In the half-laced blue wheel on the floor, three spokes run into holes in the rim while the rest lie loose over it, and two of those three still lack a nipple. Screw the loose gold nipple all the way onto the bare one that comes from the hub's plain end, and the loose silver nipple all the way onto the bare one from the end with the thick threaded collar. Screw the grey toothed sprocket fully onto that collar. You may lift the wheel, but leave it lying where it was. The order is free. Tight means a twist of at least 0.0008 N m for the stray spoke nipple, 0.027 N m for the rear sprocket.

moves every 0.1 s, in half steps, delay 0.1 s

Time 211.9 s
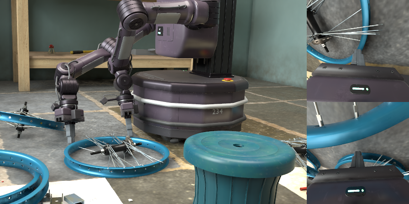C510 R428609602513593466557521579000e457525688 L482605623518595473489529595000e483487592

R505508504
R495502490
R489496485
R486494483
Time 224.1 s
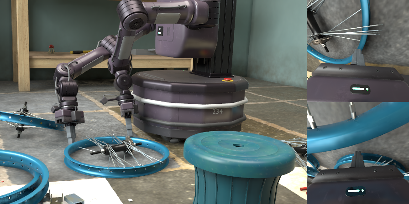C510 R428610601515592465557521579000e457520684 L482605623518595473489529595000e483487592

R512496513
R523506528
R519510521
R505508504
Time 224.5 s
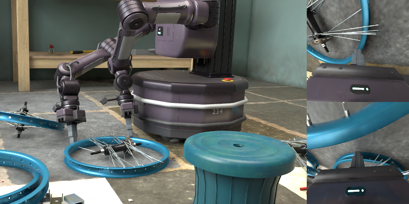C510 R431610603515592465557521579000e456526691 L482605623518595473489529595000e483487592

R492500491
R488496487
R486496483
R487494484
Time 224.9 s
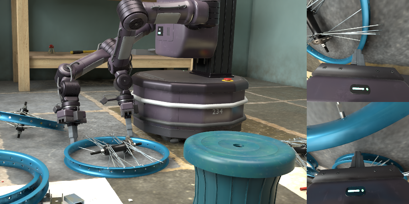C510 R430610603515592464557521579000e456524689 L482605623518595473489529595000e483487592

R494492492e503470469
R500492500e497494497
R511496515
R525506529
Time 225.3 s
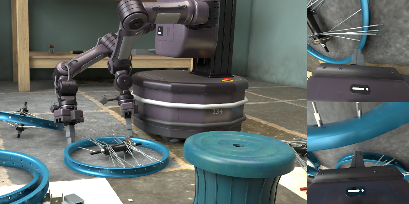C510 R428609600515592464557521579000e456519683 L482605623518595473489529595000e483487592

R519508521
R505506504
R494502492
R489496485
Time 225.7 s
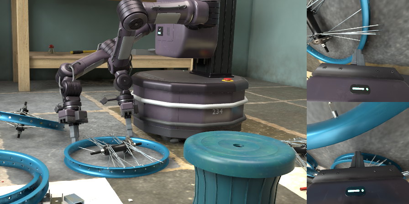C510 R431611604515592464557521579000e455526692 L482605623518595473489529595000e483487592

R484494481
R487494484
R494492492
R500492500
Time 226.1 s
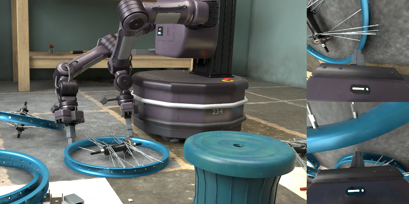C510 R428610601515592464557521579000e456519683 L482605623518595473489529595000e483487592

R513496516
R525504529
R519510521
R505508504
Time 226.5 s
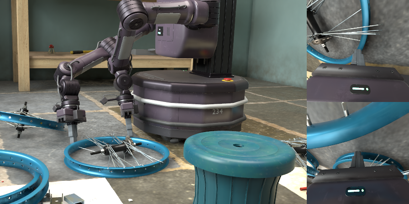C510 R431609604515592465557521579000e455525691 L482605623518595473489529595000e483487592

R495502490
R489496485
R486496483
R487496484
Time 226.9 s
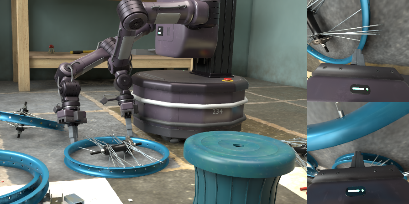C510 R430610602515592464557521579000e455523688 L482605623518595473489529595000e483487592

R492492491
R500490500
R513498516
R523506528
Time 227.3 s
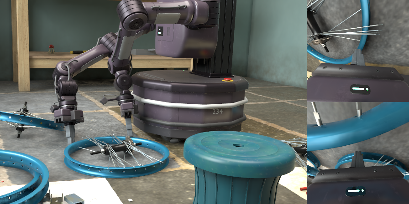C510 R428609600515592465557521579000e456519684 L482605623518595473489529595000e483487592

R519508521
R505506504
R494502492
R489496485
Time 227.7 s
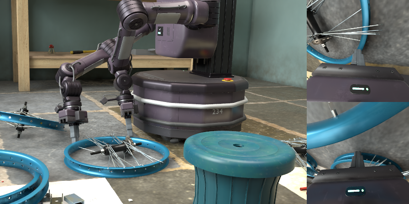C510 R431611604515592464557521579000e455525692 L482605623518595473489529595000e483487592

R486496483
R487496484
R492492491
R500490500
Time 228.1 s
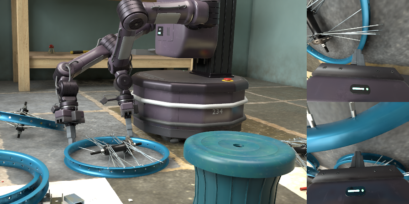C510 R429610601516592465557521579000e456519683 L482605623518595473489529595000e483487592

R513498516
R523506528
R519508521
R505506504
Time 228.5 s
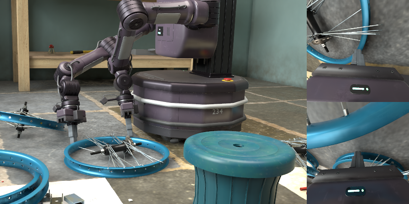C510 R431610603515592465557521579000e454524691 L482605623518595473489529595000e483487592

R492502491
R490496487
R492498491
hold
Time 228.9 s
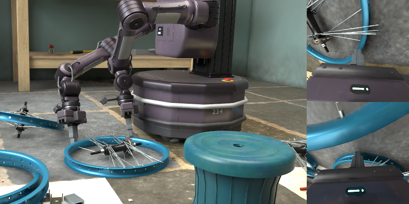C510 R430610603515592465557521579000e455523689 L482605623518595473489529595000e483487592

hold
hold
R494498492
R489496488
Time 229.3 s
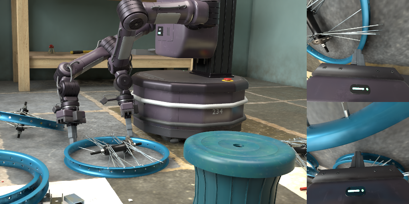C510 R430610602515592464557521579000e455522687 L482605623518595473489529595000e483487592

R492492491e508484475
R500490500e500508506
R513496516
R523504528
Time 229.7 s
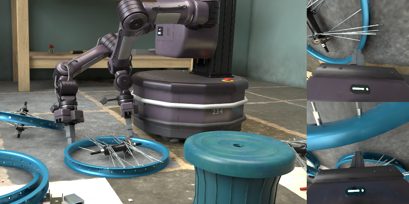C510 R428609600515592465557521579000e456519684 L482605623518595473489529595000e483487592

R519510521
R505508504
R494502492
R489496485
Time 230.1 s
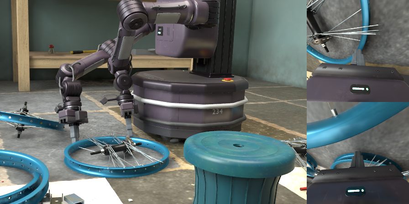C510 R431611604515592464557521579000e455526692 L482605623518595473489529595000e483487592

R486496483
R487494484
R494492492
R500492500
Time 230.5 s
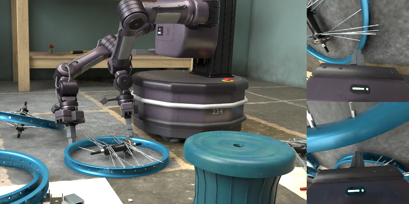C510 R429610601515592464557521579000e457519684 L482605623518595473489529595000e483487592

R511496515
R523504528
R519510521
R506508505
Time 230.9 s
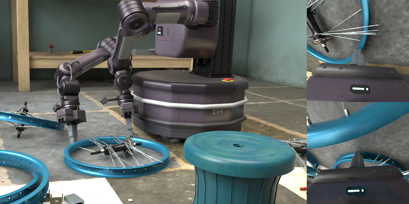C510 R431610603515592465557521579000e455525691 L482605623518595473489529595000e483487592

R494502492
R489496485
R486496483
R487494484
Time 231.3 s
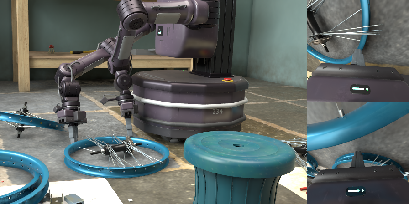C510 R430610602515592465557521579000e456523688 L482605623518595473489529595000e483487592

R492492491
R500492500
R513496516
R525504529
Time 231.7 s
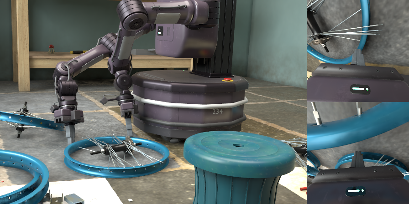C510 R428609600515592464557521579000e456519683 L482605623518595473489529595000e483487592

R519508521
R505508504
R492502491
R487496484
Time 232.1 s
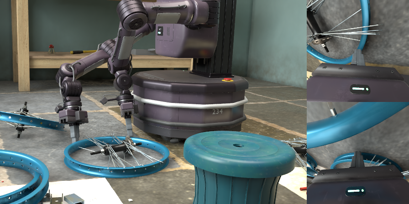C510 R432611604515592464557521579000e455526692 L482605623518595473489529595000e483487592

R486496483
R489496485
R494492492
R501490498
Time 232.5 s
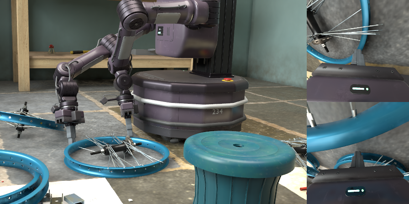C510 R429610601515592465557521579000e457519683 L482605623518595473489529595000e483487592

R513498516
R523504528
R517510523
R505508504
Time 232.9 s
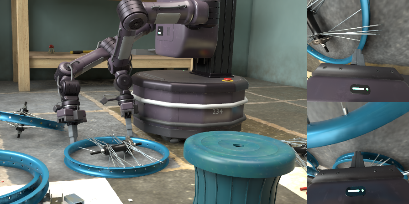C510 R431610603515592465557521579000e455525691 L482605623518595473489529595000e483487592

R494502492
R489496485
R487496481
R487494484
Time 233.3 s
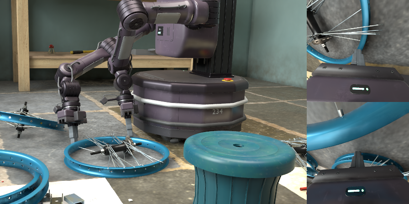C510 R430610602515592464557521579000e455523688 L482605623518595473489529595000e483487592

R492490488
R498490499 L502504501
R513496516
R524506531
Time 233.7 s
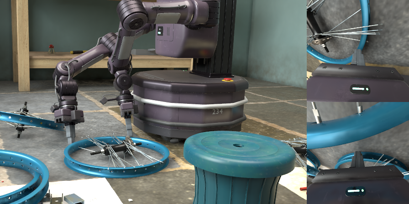C510 R429609600515592464557521579000e456519683 L482605623518595473489529595000e483487592

R519510521
R505508504
R495502490
R489496485
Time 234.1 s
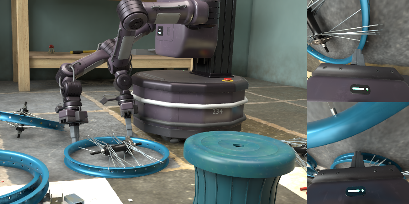C510 R432611604515592464557521579000e455525692 L482605623518595473489529595000e483487592

R483492480
R480492480e512466452
R492492491
R500490500
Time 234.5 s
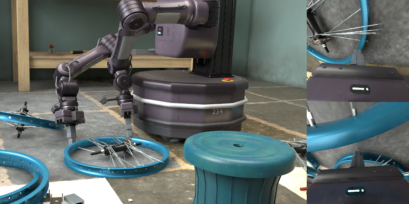C510 R429610600515592464557521579000e457519683 L482605622517595473488529595000e483487592

R508492515
R519498527
R519502527
R516502519
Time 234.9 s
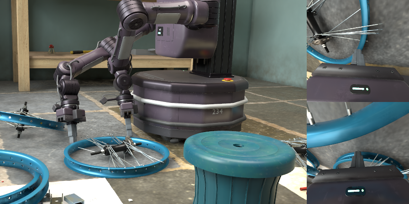C510 R430609603515592465557521579000e455524690 L482605622517595473488529595000e483487592

R511502512
R506500508
hold
hold
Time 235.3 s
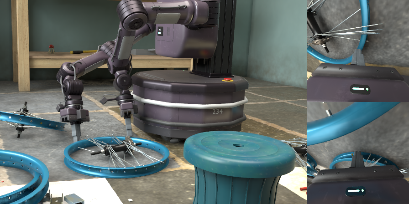C510 R433609606515592464557521579000e454528696 L482605622517595473488529595000e483487592

hold
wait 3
R494500492501498498500
R490500484501496498500
R492498482500496500500
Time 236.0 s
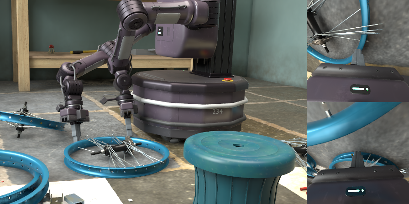C510 R432610605516592465557521580000e454527694 L482605622517595473488529595000e483487592

R493498486
R495502490
R497506495
R495504496
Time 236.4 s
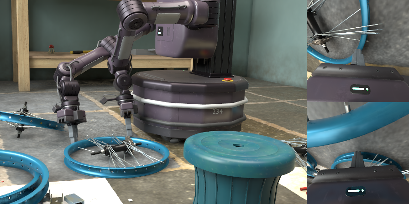C510 R431610602517592465555520581000e456522686 L482605622517595473488529595000e483487592

R497498495
R495498493
R495498493
R497492497
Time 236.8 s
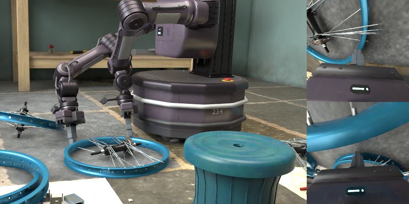C510 R429610601517592466555520581000e457518682 L482605622517595473488529595000e483487592

R499488502
R504492511
R511496518
R515502523 L504504501500500500500
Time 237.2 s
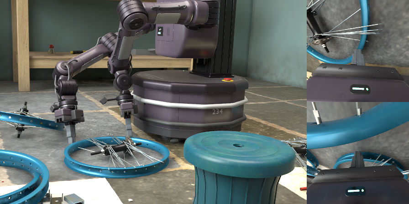C510 R429609601516592465555521581000e456519684 L482605622517595473488529595000e483487592

R513502519
R510500513
R506500508
hold
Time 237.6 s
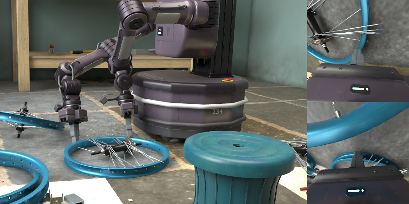C510 R432609605516592465555521581000e454525692 L482605622517595473488529595000e483487592

hold
hold
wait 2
R498490506 L504492501
R495478509 L504478501e507500485
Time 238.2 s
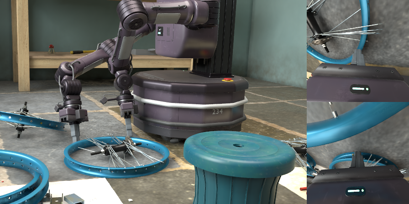C510 R432609605516592465555520581000e454526693 L482605622517595473488529595000e483487592

R492466509 L504462495e516498469
R495460506 L502456491e515480471
R496472505 L501470493e507480485
hold
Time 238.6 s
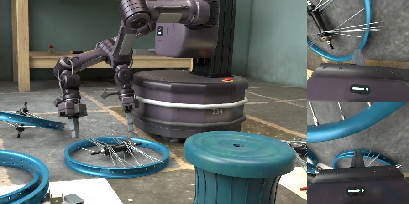C510 R431603607516592465555521581000e452525696 L483598621517595473488529595000e485484587

L500498500
hold
hold
hold
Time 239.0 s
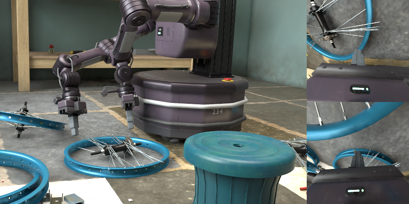C510 R430602607516592465555520581000e451525697 L483597621517595473488529595000e485484586

R498470506500500500540 L502470483500500500540
R494442516500500500540 L504440464500500500540
R488426526500500500540 L508428454500500500540
R487426534500500500540 L509430450500498500540
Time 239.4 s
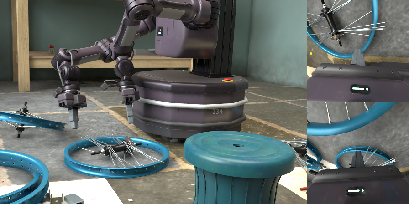C510 R430594610516592465555520581005e450525699 L483589616517595473488529595001e488478582

R484424537500500500540e472478536 L506436453500500500540e543442463
R486424538500500500534e462462538 L507444458500500500537e534436479
R488430535e463458534 L505460470e525452490
R491442529e470458529 L503476481
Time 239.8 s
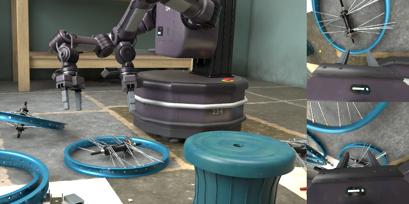C510 R426577618516592465556521580060e443520708 L485575606517595474488529595059e497465574

R493460520e477466520
R497474513e485476511 L501496498
R499490507
hold
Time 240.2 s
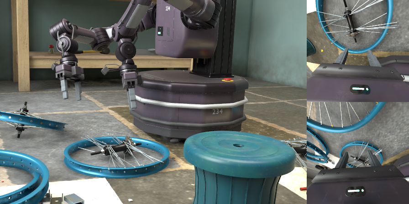C510 R425569622516592465556521581060e438513713 L485573605517595474488529595060e500462573

R501498498
R501498498
hold
hold
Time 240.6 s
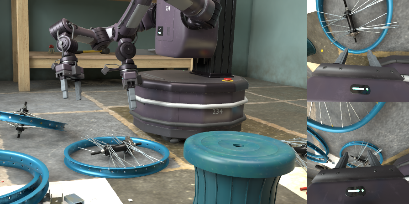C510 R425569621516592465555521581060e438513713 L485573605517595474488529595060e500462573

hold
hold
hold
hold
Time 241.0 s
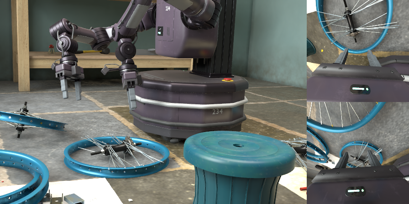C510 R425569621516592465555521581060e438513713 L485574605517595474488529595060e500462573

hold
hold
hold
hold
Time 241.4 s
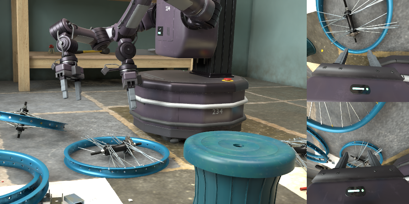C510 R425569621516592465555521581060e438513713 L485574605517595474488529595060e500462573

done
